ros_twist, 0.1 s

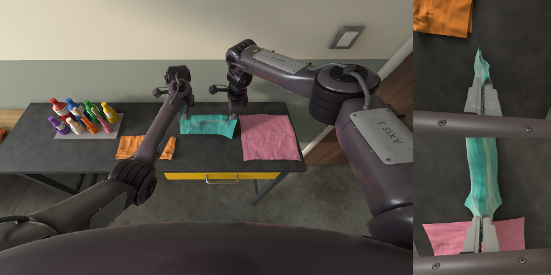R 613 -109 969, 0 0 -100, 100 0 0, 2. L 613 90 968, 0 0 -100, 100 0 0, 3. Base. Head 0 57. Camera 128 -1 1568, 53 0 -85, 0 -100 0

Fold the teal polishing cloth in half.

right_twist: {linear: {x: 0.040, y: -0.001, z: 0.076}, angular: {x: 0.00, y: 0.00, z: 0.00}}
right_gripper: {position: 0.004}
left_twist: {linear: {x: 0.037, y: 0.002, z: 0.075}, angular: {x: 0.00, y: 0.00, z: 0.00}}
left_gripper: {position: 0.004}
cmd_vel: {linear: {x: 0.000, y: 0.000}, angular: {z: 0.00}}
head: {pan: 0.00, tilt: 0.00}
